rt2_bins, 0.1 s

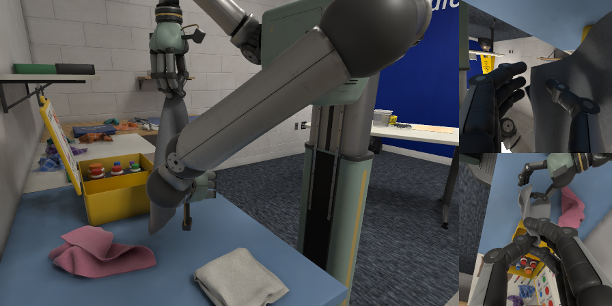R 469 -37 381, 0 0 -100, 86 51 0, 0, tips 0 -7 144, 23 -6 143, 0 8 150, -23 -7 143. L 428 -5 145, -54 -75 -37, 81 -58 -1, 27, tips 0 23 145, 23 -21 146, 0 -22 147, -23 -23 146. Base. Camera 676 580 412, -49 -83 -28, -86 51 1

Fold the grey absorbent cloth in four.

0 128 128 128 128 128 128 254 128 128 128 128 128 128 128 128 128 128 128 128 128 128 128 128 128 128 219 128 127 128 128 128 128 128 129 128 128 129 128 128 128 128
